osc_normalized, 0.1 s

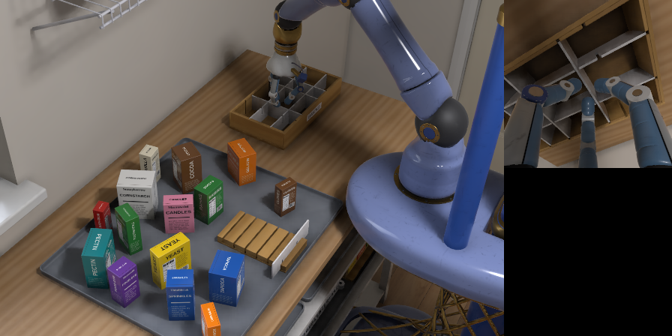R 539 -152 80, 1 8 -100, 86 51 5, 20, tips 0 -18 146, 15 9 146, -16 9 147. Base. Camera -265 1335 1273, 39 -65 -65, -85 -52 1

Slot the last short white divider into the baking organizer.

[-0.066, 0.102, 0.047, 0.001, 0.006, -0.098, 0.70, 0.000, 0.000, 0.000, 0.000, 0.000, 0.000, 0.000, 0.000, 0.000, 0.000, 0.000, 0.000]
